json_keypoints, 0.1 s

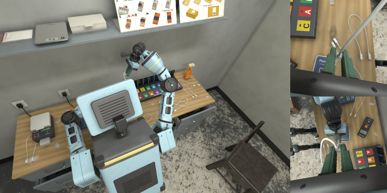R 504 -171 1311, -1 42 -91, 100 0 -1, 10. L 475 -133 988, -7 -59 -80, -98 17 -4, 13. Base. Camera -233 69 2036, 54 -30 -78, -41 -91 6
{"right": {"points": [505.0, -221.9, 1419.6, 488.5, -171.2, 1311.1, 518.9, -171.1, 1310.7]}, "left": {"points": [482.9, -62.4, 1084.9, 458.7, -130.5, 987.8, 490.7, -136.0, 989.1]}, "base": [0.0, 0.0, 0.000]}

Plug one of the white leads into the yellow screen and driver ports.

{"right": {"points": [504.6, -221.6, 1420.6, 493.3, -170.9, 1312.0, 513.5, -170.8, 1311.8]}, "left": {"points": [482.7, -62.2, 1088.8, 464.9, -131.6, 992.0, 484.6, -135.0, 992.9]}, "base": [-0.1, -0.1, 0.000]}
